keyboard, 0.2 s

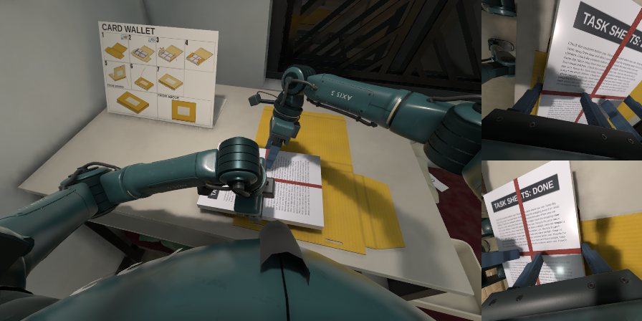R 78 430 388, -25 94 -23, 13 27 96, 75. L 42 434 248, 21 95 23, 14 -27 95, 75. Base. Head 9 49. Camera 486, 0 76 65, 100 0 0

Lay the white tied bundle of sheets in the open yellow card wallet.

R> x5 L> x5 B -1 -8 -0.4
